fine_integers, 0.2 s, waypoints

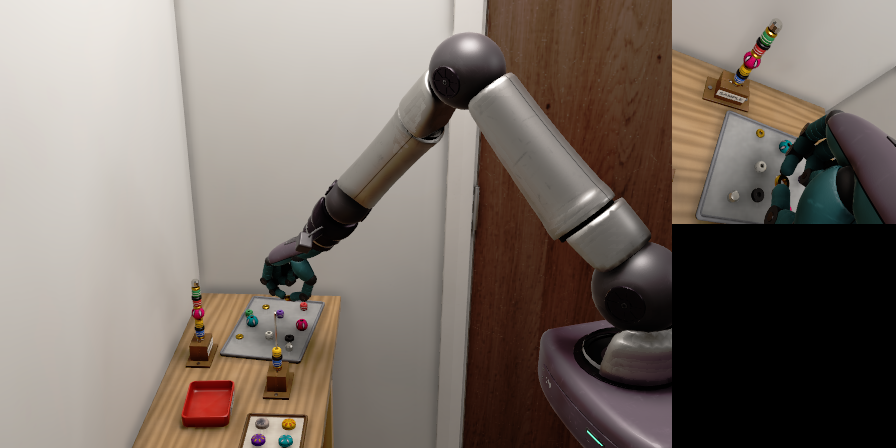R 416 -485 101, 0 -1 -100, 74 -67 1, 3, tips 18 33 107, 19 58 109, 7 44 68, -10 41 61, -21 40 55. Base. Camera 654 788 829, -23 -88 -41, -97 26 -2
41598,-48456,10128,28686,12648,-16,271,1811,3316,10659,1872,5792,10852,676,4384,6839,-961,4090,6103,-2103,4027,5506,0,0,0

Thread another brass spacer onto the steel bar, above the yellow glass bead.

45276,-39923,15575,28056,14106,-53,0,1831,3643,10490,1925,5436,10686,673,4382,6863,-974,4115,6174,-2139,4031,5582,23,36,0
